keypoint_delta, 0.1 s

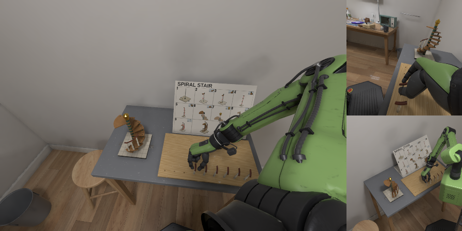R 98 590 260, -9 92 -38, -97 1 25, 5, tips 15 32 124, 16 61 125, 7 43 74, -10 40 66. Base. Head -29 46. Camera 671, 0 72 70, 100 0 0

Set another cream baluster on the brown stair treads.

R500500500495500501505500498t500504500i501495500m500500500r500500500 B500500500
